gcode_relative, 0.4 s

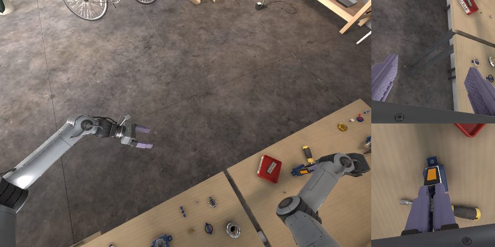R 287 -672 151, 0 0 -100, 93 37 0, 9. L 462 171 261, -4 -80 -59, -89 -24 38, 94. Base. Camera 219 -2 972, 40 -2 -92, -4 -100 0

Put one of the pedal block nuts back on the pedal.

T1 G91 G1 X0.7 Y0.4 Z-0.2 A-0.1 B0.2 C-47.0 S0.3
